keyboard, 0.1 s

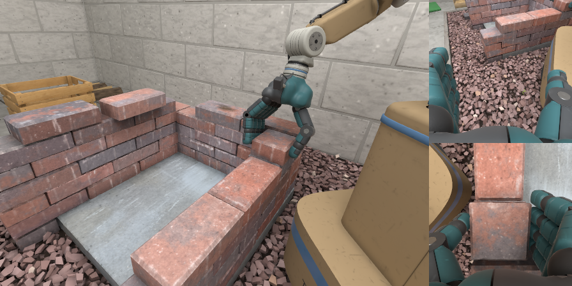R 175 287 559, -21 94 -26, -80 -1 60, 94, tips 0 -62 180, 43 58 184, 14 58 184, -14 58 184, -43 58 184. L 167 239 -172, -49 35 80, 85 1 52, 156, tips 0 97 180, 43 -93 183, 14 -93 183, -14 -93 183, -43 -93 183. Camera 581, 2 47 88, 100 -4 0

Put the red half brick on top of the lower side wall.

R> s1 z2 thumb 0 -1 0 index 0 1 0 middle 0 1 0 ring 0 1 0 little 0 1 0
